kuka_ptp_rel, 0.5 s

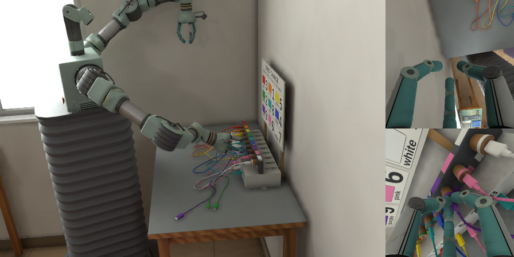R joints 49 48 -81 97 13 -76 -60, 630 -352 111, 84 -29 -45, -43 15 -89, 3, tips 0 -4 140, 11 4 143, -11 5 143. L joints 129 10 -132 43 -84 122 -110, 599 177 528, 0 0 -100, 0 -100 0, 30, tips 0 23 147, 20 -11 147, -20 -11 147. Torso joints 445. Camera -118 -1737 902, 32 86 -39, 93 -37 -7

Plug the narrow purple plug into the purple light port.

R: PTP_REL {A1 -0.03, A2 0.94, A3 -1.13, A4 3.18, A5 0.60, A6 -3.00, A7 1.97}
R: GRIP(6.7)
R: SET_thumb({thumb_x 0.0, thumb_y 1.3, thumb_z -0.2})
R: SET_middle({middle_x 1.6, middle_y -0.3, middle_z 0.2})
L: PTP_REL {A1 0.31, A2 0.12, A3 0.01, A4 0.27, A5 0.00, A6 0.09, A7 0.04}
L: GRIP(30.5)
SET_torso({t1 -1.4})
